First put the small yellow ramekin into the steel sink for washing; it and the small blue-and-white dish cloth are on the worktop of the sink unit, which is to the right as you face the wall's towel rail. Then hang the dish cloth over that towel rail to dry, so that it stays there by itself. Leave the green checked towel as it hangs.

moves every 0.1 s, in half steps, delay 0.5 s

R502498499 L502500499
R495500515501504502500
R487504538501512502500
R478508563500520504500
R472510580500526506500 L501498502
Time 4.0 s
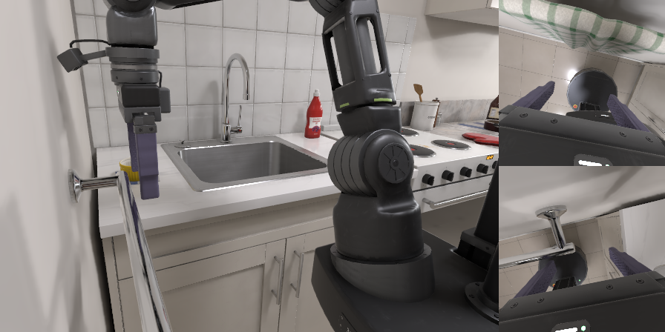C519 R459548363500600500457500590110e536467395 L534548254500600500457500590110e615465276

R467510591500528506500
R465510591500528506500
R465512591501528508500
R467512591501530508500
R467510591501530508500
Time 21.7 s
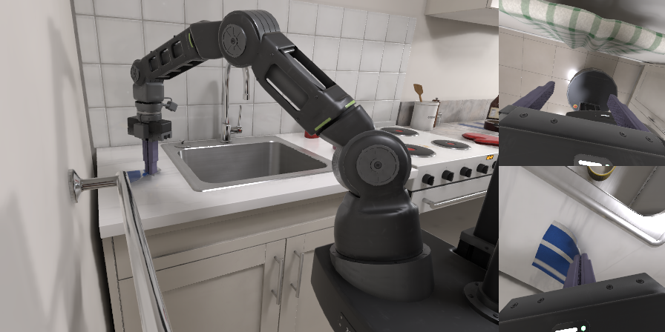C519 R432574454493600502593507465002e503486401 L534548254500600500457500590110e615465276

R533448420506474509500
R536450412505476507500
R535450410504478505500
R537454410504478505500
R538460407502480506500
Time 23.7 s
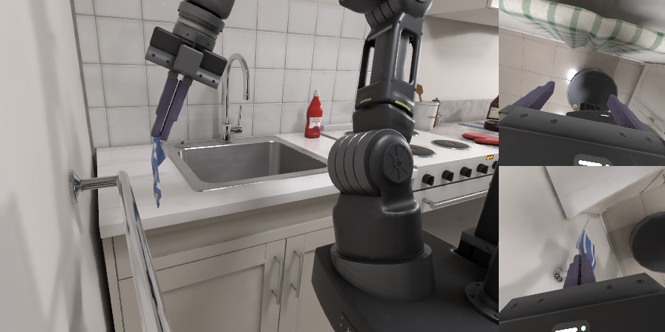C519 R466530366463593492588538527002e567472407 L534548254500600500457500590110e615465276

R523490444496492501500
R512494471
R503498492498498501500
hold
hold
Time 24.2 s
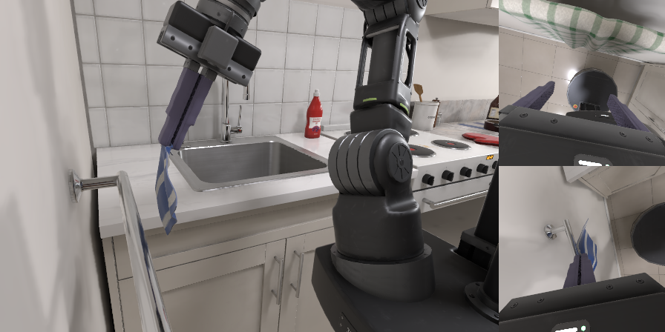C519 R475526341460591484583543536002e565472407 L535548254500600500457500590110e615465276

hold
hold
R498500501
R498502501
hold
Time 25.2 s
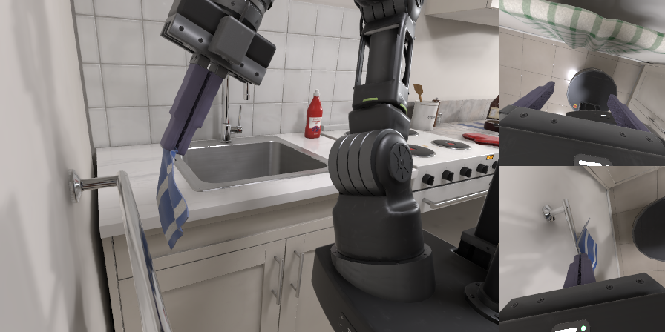C519 R478525334460590481581544538002e564471407 L535548254500600500457500590110e615465276

hold
hold
R497500499
R490508496501498502500
R481520490500498504500
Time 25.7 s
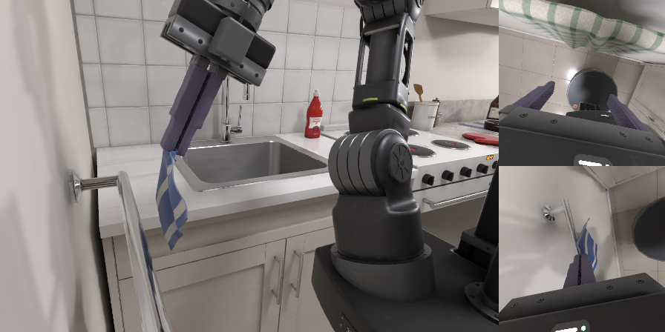C519 R478525334460590481581544538002e564471407 L535548254500600500457500590110e615465276

R471530486498500505500
R465534484499500507500
R463530483499500507500
R465524482498500505500
R467518483
R469514487497500503500
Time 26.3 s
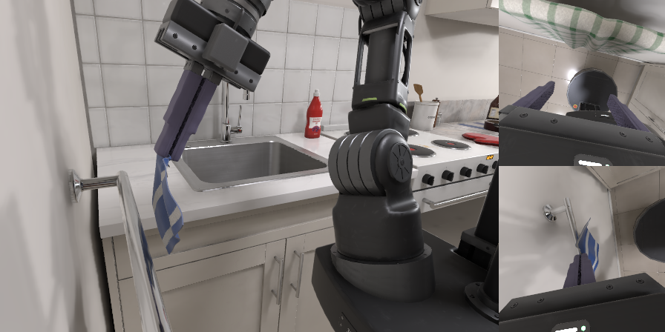C519 R475528332459589481580545539002e561470405 L535548254500600500457500590110e615465276

R471512488
R478512489
R484512491
R486514493
R490512496
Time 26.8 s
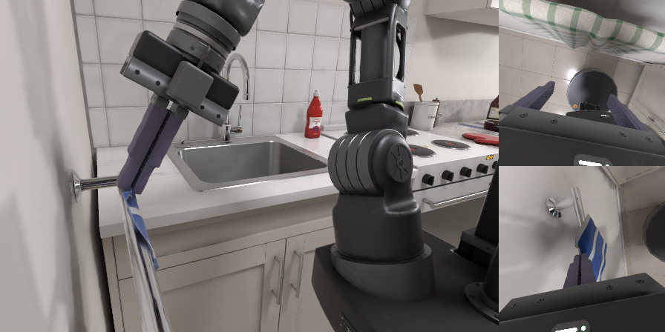C519 R466535328456587480579548538002e555468401 L534548254500600500457500590110e615465276

R492508497
hold
R500500500
hold
hold
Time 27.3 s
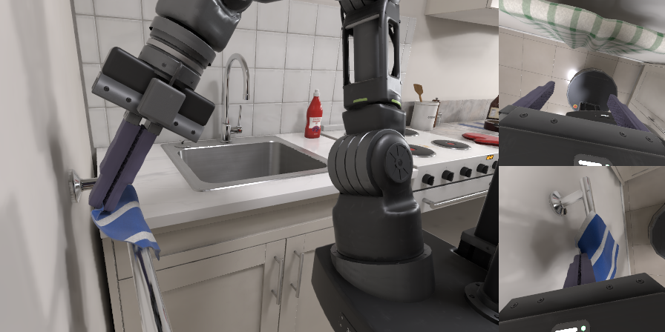C519 R460539325455587479578550537002e549466398 L534548254500600500457500590110e615465276

hold
hold
hold
R503498501
hold
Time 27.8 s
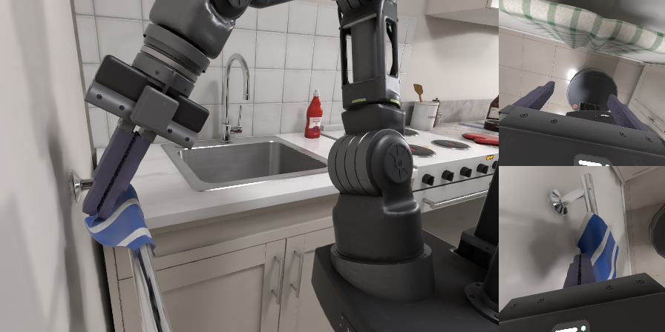C519 R459540325455587479578550537002e548466398 L534548254500600500457500590110e615465276

hold
hold
hold
hold
hold
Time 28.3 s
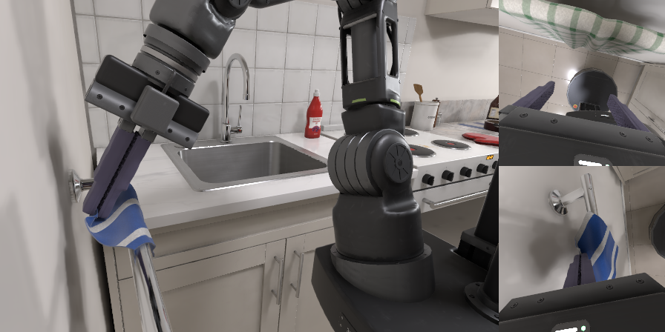C519 R459540325455587479578550537002e548466398 L534548254500600500457500590110e615465276

hold
hold
hold
R500500500501498502514
hold
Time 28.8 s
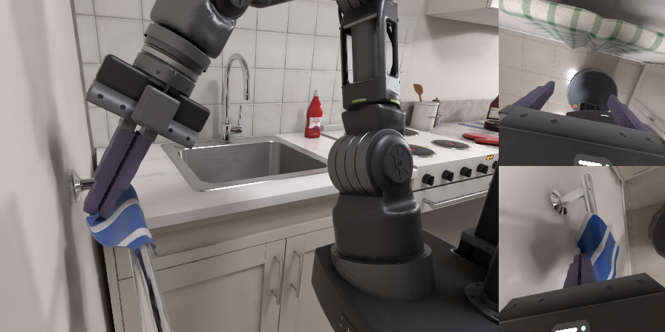C519 R459540325455587479578550537002e548466398 L534548254500600500457500590110e615465276

R503498501500500500500
R503498501
hold
hold
hold
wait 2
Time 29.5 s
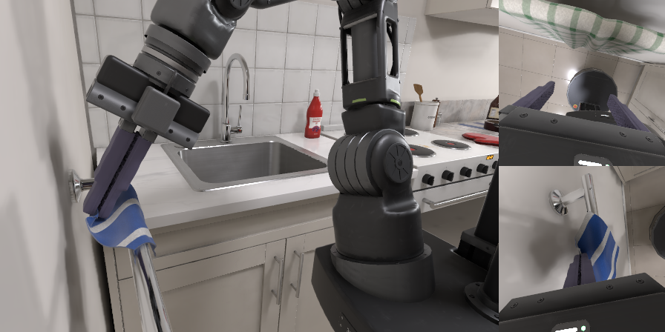C519 R459540325455587479578550538002e549466398 L534548254500600500457500590110e615465276

hold
R507478501
R513458506
R516450509
R520450512
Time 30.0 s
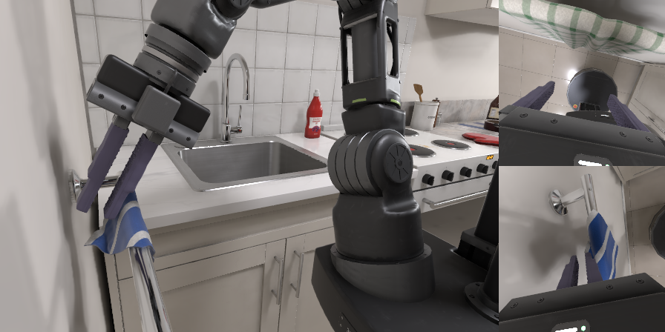C519 R459540325455587479578550538016e549466398 L534548254500600500457500590110e615465276

R531446518
R539448523
R528468517
R509490507
hold
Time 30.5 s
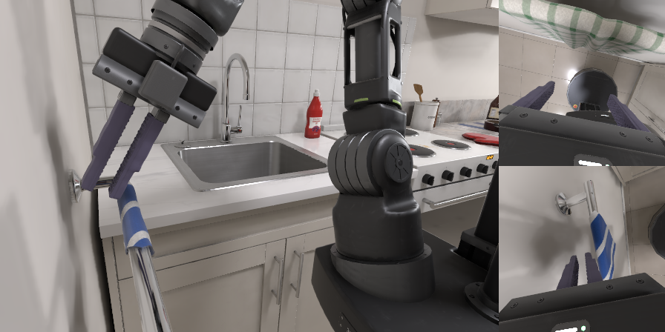C519 R461532326455586479578550538016e553467400 L534548254500600500457500590110e615465276

R500500500
hold
hold
R534490525500500500540
R567482549500500500540e566532542
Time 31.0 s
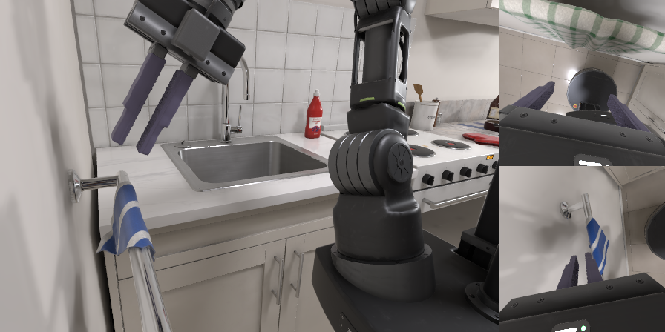C519 R468523330454586478578550538016e559469403 L535548254500600500457500590110e615465276

R582478560500500500540e576544549
R576482556500500500540e569544543
R548490533500500500540
R517498510501500497538
hold
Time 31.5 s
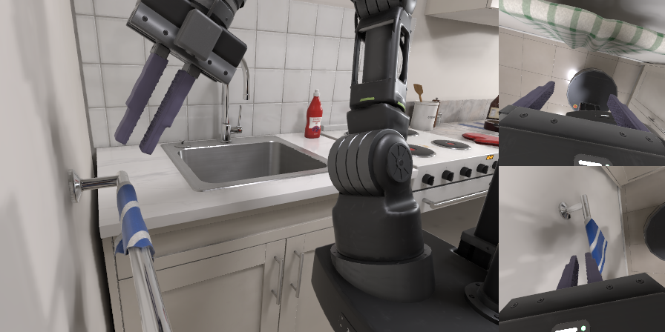C519 R470522332455587479578550538016e562470405 L534548254500600500457500590110e615465276

hold
hold
hold
hold
hold
